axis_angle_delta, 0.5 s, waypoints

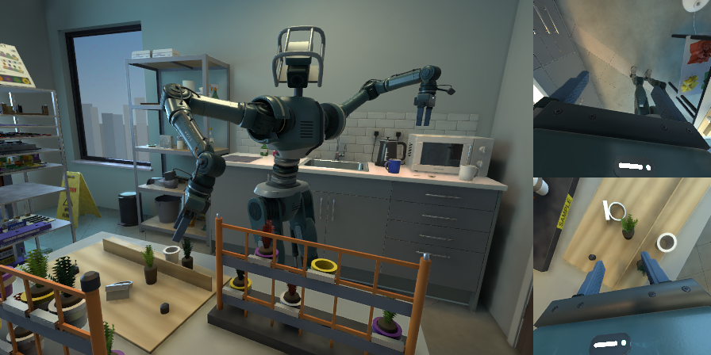R 114 -614 173, -25 -38 -89, -88 48 4, 64. L 419 405 486, 0 0 -100, 0 -100 0, 110. Base. Camera 759 -928 482, -68 70 -22, 71 70 3

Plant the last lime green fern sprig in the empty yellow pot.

right position: -6.3 -5.2 -3.2; rotation: -0.49 0.03 -0.87 11.0
left position: 0.0 0.0 0.0
base: 0.0 0.0 0.0
